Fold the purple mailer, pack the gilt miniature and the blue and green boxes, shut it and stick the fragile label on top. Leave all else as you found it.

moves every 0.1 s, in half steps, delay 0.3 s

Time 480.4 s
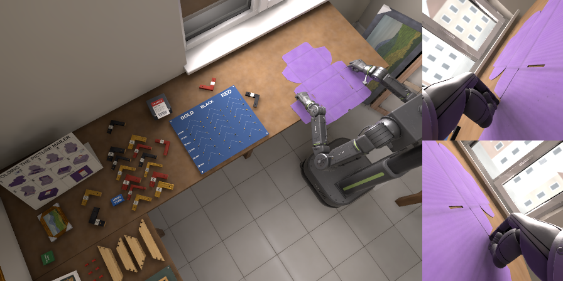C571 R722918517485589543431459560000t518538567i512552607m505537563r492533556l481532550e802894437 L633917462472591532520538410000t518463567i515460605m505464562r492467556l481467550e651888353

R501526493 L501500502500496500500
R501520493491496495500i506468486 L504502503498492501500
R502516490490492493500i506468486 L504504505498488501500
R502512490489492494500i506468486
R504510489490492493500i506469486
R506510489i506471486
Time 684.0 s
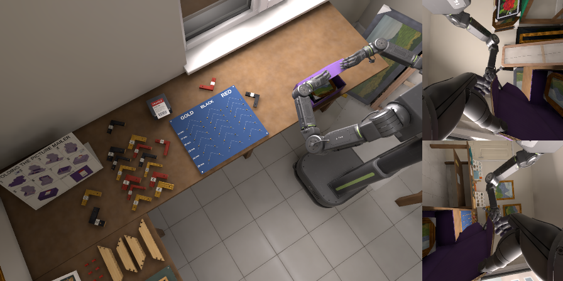C571 R684862488420560509457454423066t508500605i518579605m503578605r489579603l477580590e789840464 L648862466528560575412547496067t509501604i519420606m503422605r490421602l478423591e626842362

R514510498461530487500t501500500i500496501e529494491 L496510486473470471500i499506500
R515508495463532491500i499495501e532494487 L497510484475468470500i499507501
R517508494464534493500i499494501 L499510483475466470500i499507501
R517508494463532491500i499493501 L496508482475466470500i500508501
R517508494462532489500 L496508482473468471500i500509501
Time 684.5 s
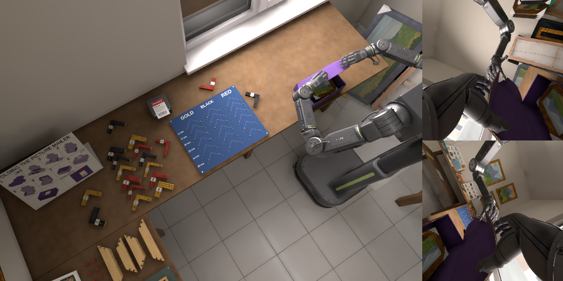C571 R687864489430571503438441447068t512500605i519583605m503579605r489579603l477580590e793839463 L647864464529571565425559469069t512500604i519417605m503422605r490421602l478423591e626841358

R517508494463530486500i500493501 L495508480471468471500i500509501
R519512493468532484500i500492501 L497514479471468476500i499509501
R519520489475536481500 L501520478474464486500i499510501e471462465
R518526483485536483500 L506526475477464493500e465456468
R519534474492532484500i500492500 L516534473480468500500i499508501e468458473
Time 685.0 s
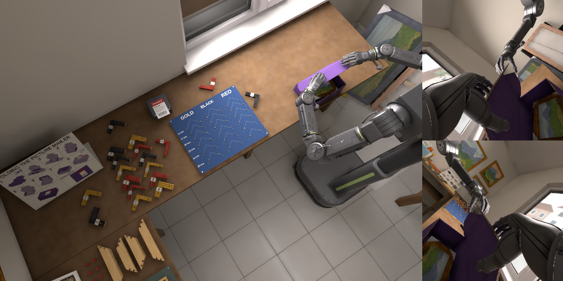C571 R690866488435576499426436480067t512500605i517581605m503579605r489579603l477580590e800837461 L646866460530576558448564443068t513500604i518418605m503421605r490421602l477422591e626840351

R515540471497522488500i500495500m499495501r500498500 L519540474486478502500m499505501e478472482
R511546475498512490500i500498500m499493501r500494501 L518546481488488503500m499508501r499506501
R501550488498504490500i500504500m499491501r500490501 L511550495i500496500m499510501r499509502
R492548506i500505500r499488502e483518497 L499548512i500494500m500508500r499513502
R489532514m500499500r499493501e481516498 L492532517i500494500m500501500r499508501
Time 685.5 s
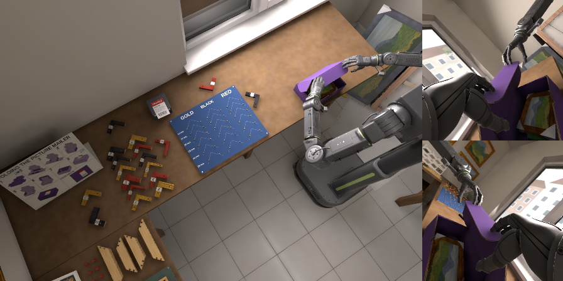C571 R694870484444583504418444504066t512500605i518573606m504585605r490586601l477580590e807828465 L648870455522582552467557425067t513500604i517428606m504415605r490414601l477422590e620833345

Ri500502500m501502500 Lm500498500
Rr500501500 Lm500497500
R502500499r500503500 Lr500499500
R508492494501498502500t500494500i500506500m500506500r500509500l499504498 L502494490500502500500t500505500i500494500m500493500r501492500l499495498
R518478487501494506500t500490499i500509499m500511500r500513500l499508496 L502478477504504498500t500510499i501489498m500488500r500485500l499494497
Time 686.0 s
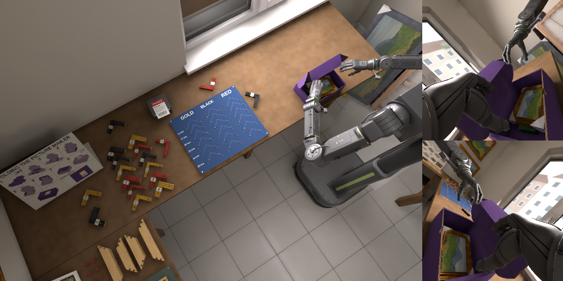C571 R693878484447585504415447506065t512500605i518578606m503577605r489575603l477580590e804830465 L648878456521584549468554422065t513500604i517422606m503424606r489424602l478421590e621834346

R532460487500488509500i500509499 L497462466507510497500l499494497
R540444497500482513500 L487444462511516495500i500496499r500493499l498494496
R535426513499476516500 L472428473514524493500l498494496
R522414529500472518500t500499500 L462414494515528491500l499497498
R500416551501470517500 L454416524514530491500l500499500
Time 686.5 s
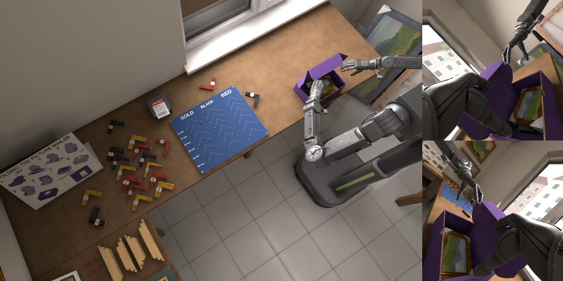C571 R696876483446584503416445504080t512491604i518587605m504588606r489589603l476586586e807830463 L648876453522584550466555423081t513509604i518414605m503412606r489412603l478414587e621833343

R474432572501472513500 L446432554511530495500
R455460587502474510500e414520553 L440460579510526498500
R441490596503478505500 L438492595507522501500
R448508582503484505500 L449508584505514502500
R466508551 L470508554503508501500
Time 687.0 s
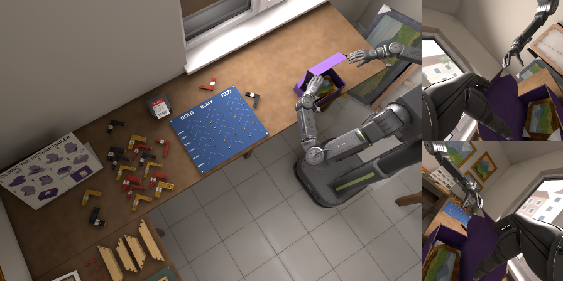C571 R699861489438578492423437489080t512490603i518587605m504589606r489590603l476588586e807831462 L641861454535578552456563436081t513510603i517411604m503410605r490410602l477412586e620833345

L489504523
R496500502502500499500r500499500
hold
hold
hold
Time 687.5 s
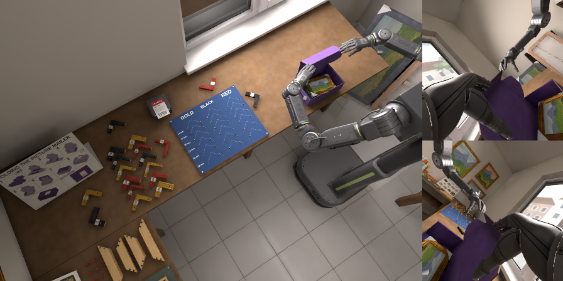C571 R690860504436576486427434480080t512490603i518587605m504589606r489591602l476588586e791835470 L632860469541576551450565443081t513510603i517411604m503410605r490410602l477412585e620837364

R502502495m499501499 L504500494e495494494
R507500486 L508498485
R510500480r501499500 L511498477r499499500
R511498477m499501500r501498500 L513498476
R510498480 L513496476
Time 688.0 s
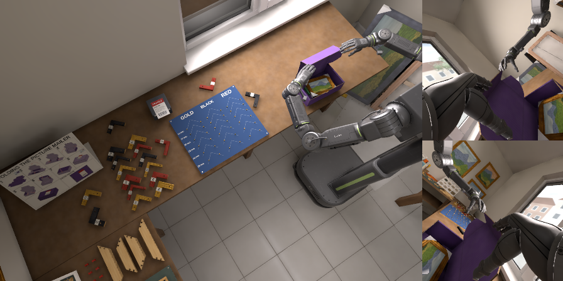C571 R690860504436576487427435480080t512490603i518587605m504589605r489591602l476588586e791835470 L632861468541576551450565443081t513510603i517411604m503410605r490410602l477412585e620836364

R509496481 L511492477
R509490481m499502500 L510482480
R509480481 L508472485
R505472487499502498500r500499501 L496470502500504500500r501500500
R497470499 L485476525497506499500
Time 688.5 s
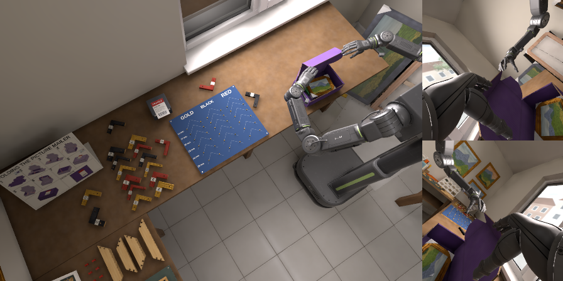C571 R692860500436576487427435480080t512490603i518587605m503589605r490590602l476588586e794834468 L634860464540576551450565443081t513510603i517411604m503410605r489410602l477412585e620836359

R484478518497506499500r500501500 L475484545497508499500
R473490537497508499500m501499500 L467492557497508499500
R465498547496510497500 L463496563497508499500
R463498548496510497500e457498527 L464498561497508499500
R474498534499508498500 L476498542
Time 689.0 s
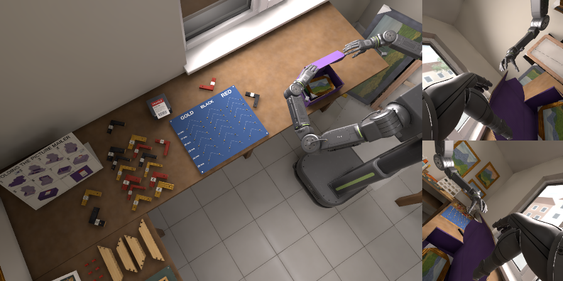C571 R692855499437576487426436482080t512490603i518587605m503591605r490589602l476588586e796832469 L633855466542576549449565444081t513510603i517411604m503410605r490410602l477412585e618834362

L488498521
hold
hold
hold
hold
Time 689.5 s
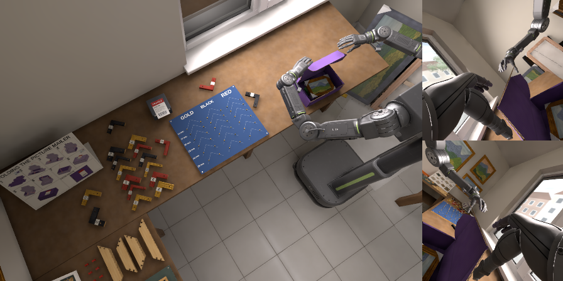C571 R686856507437577489424436487080t512490603i518587605m504590605r490590602l476588586e789832473 L627855477545577546447564445081t513510603i517411604m503410605r490410602l477412585e618833376

R510522498 L497520488
R517542494501498502500 L495540480501498502500
R510550489 L503552479e511514486
R496544482502498504500 L516548488503498501500e514514491
R476532478501498502500 L532532503
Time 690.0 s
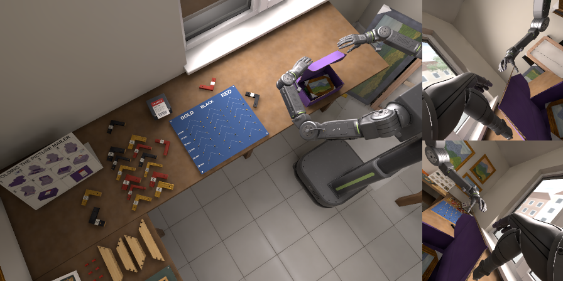C571 R686856508437577490424436487080t512490603i518587605m504590605r490590602l476588586e789833473 L627856476545577546446564445081t513510603i517411604m503410605r490410602l477412585e618833376

R463518473 L540518514
R459508473t501500500 L545508521
R460504475 L542504520
R463504478 L542504518
R467504478 L536506516
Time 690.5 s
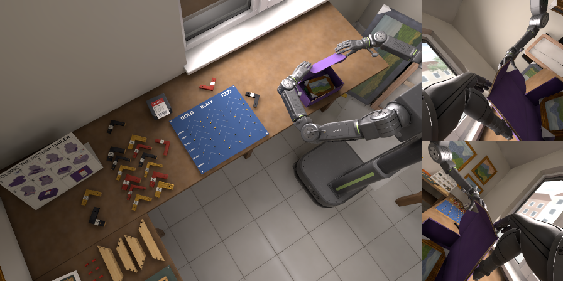C571 R684864504436576489425435486080t512489603i518587605m504590605r490590602l476588586e786837470 L630864475544576547447565445081t513511603i517411604m503410605r490410602l477412585e621836375

R478508477503500501500t502503501 L532510507503500501500
R490514474506500504500t502505501i500502499 L527514496506500504500
R505522464512500507500t501506502 L528520476512500507500t501496501
R518526454518500511500t501507502e528522460 L530526460518500511500
R527532445524500513500t500506502e536526450 L531530448524500513500t501495502
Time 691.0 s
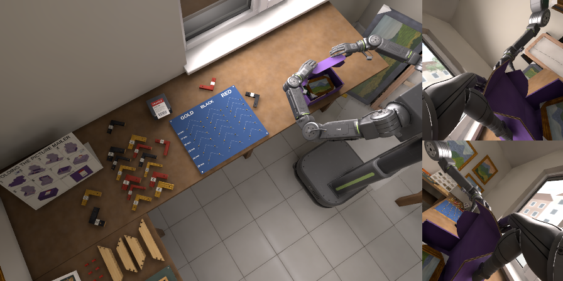C571 R677866500436576489425436485080t512486602i518588605m504590605r490590602l476588586e782839469 L638866479544577547446564445081t512513602i517411604m503410605r490410602l477412585e623838377

R530536442526500514500t500506502e535528442 L531536444526500512500t502495502i501502501
R528542443526500514500t501506502e529532434 L531540444526500514500i501503501
R528546447525500515500e522532430 L530544446526500514500t504495502i500504501
R529548453524500513500 L525546451526500512500t504495502
R530546460523502511500t504506502 L517546452523500511500i500504502
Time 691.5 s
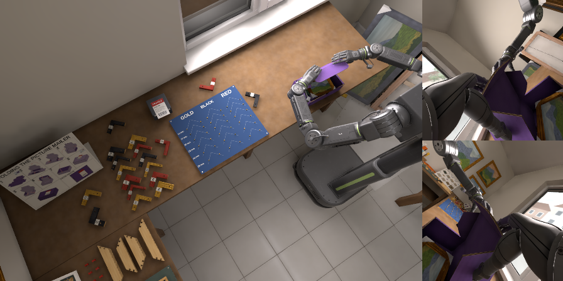C571 R680870492431573499430433477080t512488603i518590604m504590605r490590602l476588586e788843461 L643870472538573557442567454081t510512602i518409603m503410605r490410602l477412585e627843367

R532538474518502509500 L505540458518500509500t504495502
R533530485512502507500t505505501 L495530465512500507500i500505502
R524518495 L491518476t504496502
R514510498i501500500 Lt502499500i499505501
R506504499502500499500t499497500 Lt499503499
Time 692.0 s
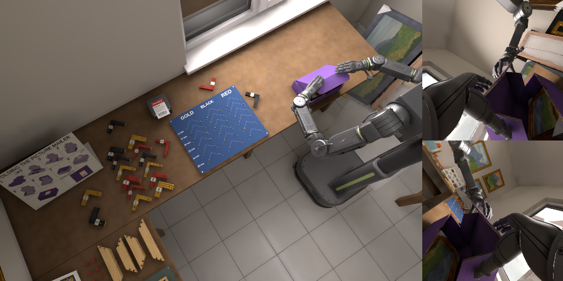C571 R686879483425565510436432466080t512491604i518589604m504590605r490590602l476588586e792849448 L647879462532565569436568465081t512510603i518409604m503410605r490410602l477412585e635848358

Rt497495499 Lt497504499
Rt498495499
hold
R504494500t499499500 Li499505502
R509482505 Li499507502
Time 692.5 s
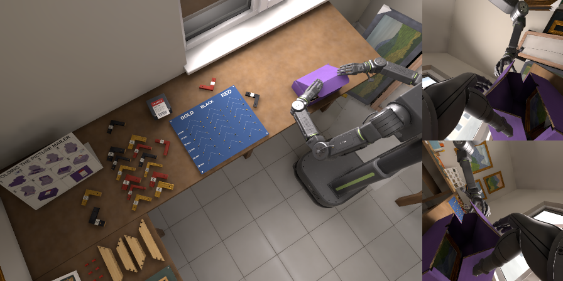C571 R689881483424563513437431464080t514492604i518589604m504590605r490590602l476588586e793849445 L646881460531564571435568467081t514509604i518410604m503410605r490410602l477412585e636848356

R507482514493498494500 Li499508502
R499494527484496485500 Li499509502
R488508536474494477500i500502499 Li499509502
R480518542469494471500 Li499510503
R476524542468494469500 Li500511503
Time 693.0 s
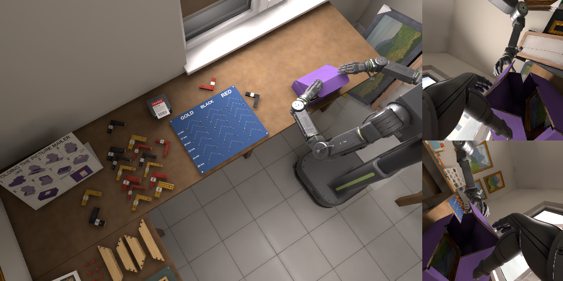C571 R690879484424564512436432464080t513490603i518587605m504590605r490590602l476588586e794848446 L646881460531564570435568467081t513511603i518411604m503410605r490410602l477412585e636848356

R476526542468494469500 Li500512503
R476526544468496469500e445472567
R476526544467496467500
R476526544469494466500
R476526544469494466500
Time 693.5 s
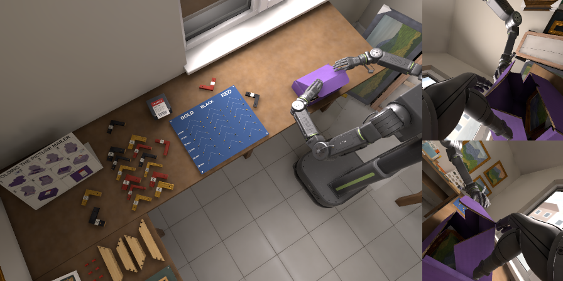C571 R686884491437578494426438475080t512490603i518586605m504590605r490590602l476588586e787844460 L646881460531564571435568468081t513511603i518413605m503410605r490410602l477412585e636848356

R480528538470496470500 Li499511502
R486528526477498475500
R494528511485498483500
R503526496495500489500
R505520491 L500494496498498501500
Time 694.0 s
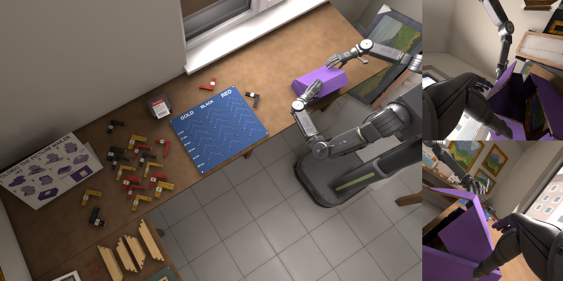C571 R682890500456586473414451485080t512490603i518586605m504590605r490590602l476588586e772839471 L646881460531564571435568467081t513511603i517417606m503410605r490410602l477412585e636848356

L498480490497496499500
R502506495 L503474479490490498500
L514478465480480496500e483476440
Ri500504499 L527486454472474493500i500493499
L536492450470470492500i500488498
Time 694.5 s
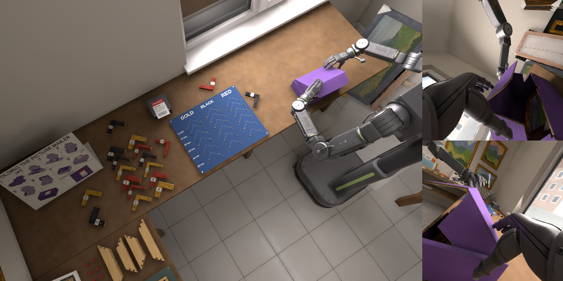C571 R682895500463587467410457487080t512490603i518586605m504590605r490590602l476588586e767838473 L645880459531564570435568466081t513511603i517420606m503410605r490410602l477412585e636848355

L541494450469468490500i501489498
R501498497i500502499 L544496453469466490500
L546498461472468491500
L546498476481474493500
Ri501502499 L547500487490480493500
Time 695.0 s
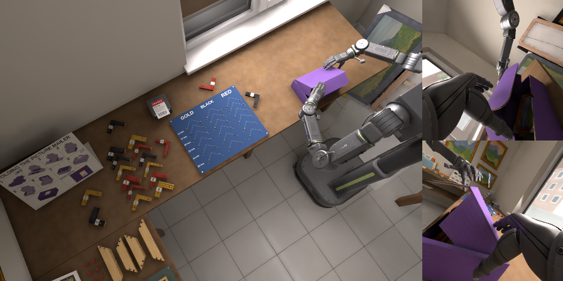C571 R682895500463587467410458487080t512490603i517589604m504590605r490590602l476588586e767839472 L650878451522575562445562444081t513511603i517413605m503410605r490410602l477412585e632841341

L549500497494484492500e513510499
L549500501495484494500e562548486
L562506506490478493500e630584477
L580516511489468494500
L597524514484458494500
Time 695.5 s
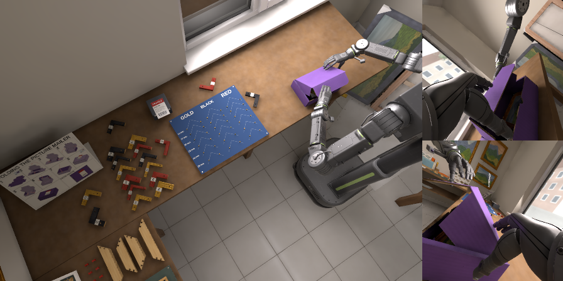C571 R682895500463587467410458487080t512490603i517589604m504590605r490590602l476588586e767839472 L658879446515583554460555427081t513511603i518413605m503410605r490410602l477412585e625834337

L605528517481454493500
Ri501503499 L585528516484460494500
R501502497 L551530514e628516520
R501502497503500501500 L518532511495488498500
Ri501500500 L501534511
